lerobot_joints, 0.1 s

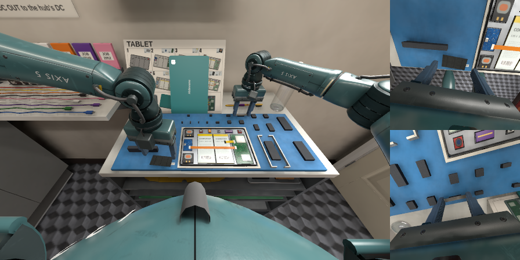R joints 90 33 -90 72 -89 91 39, 564 -206 30, -1 0 -100, 0 100 0, 50. L joints 121 34 -115 127 -73 70 75, 333 107 61, 0 0 -100, -15 -99 0, 79. Torso joints 259. Base. Head 0 46. Camera 110 0 389, 70 0 -72, 0 -100 0
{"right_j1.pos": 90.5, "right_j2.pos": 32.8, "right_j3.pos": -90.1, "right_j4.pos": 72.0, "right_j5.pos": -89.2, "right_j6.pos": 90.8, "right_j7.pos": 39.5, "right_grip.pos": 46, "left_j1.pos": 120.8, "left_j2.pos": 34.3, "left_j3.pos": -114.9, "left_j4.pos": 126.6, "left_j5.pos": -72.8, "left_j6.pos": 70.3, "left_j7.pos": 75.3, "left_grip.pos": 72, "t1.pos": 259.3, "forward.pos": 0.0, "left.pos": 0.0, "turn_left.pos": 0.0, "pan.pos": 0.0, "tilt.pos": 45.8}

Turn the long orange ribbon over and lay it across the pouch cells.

{"right_j1.pos": 90.5, "right_j2.pos": 32.8, "right_j3.pos": -90.1, "right_j4.pos": 72.0, "right_j5.pos": -89.2, "right_j6.pos": 90.8, "right_j7.pos": 39.4, "right_grip.pos": 38, "left_j1.pos": 119.7, "left_j2.pos": 32.5, "left_j3.pos": -111.5, "left_j4.pos": 123.3, "left_j5.pos": -71.0, "left_j6.pos": 73.0, "left_j7.pos": 61.3, "left_grip.pos": 44, "t1.pos": 259.3, "forward.pos": 0.2, "left.pos": 0.0, "turn_left.pos": 0.0, "pan.pos": 0.0, "tilt.pos": 45.7}
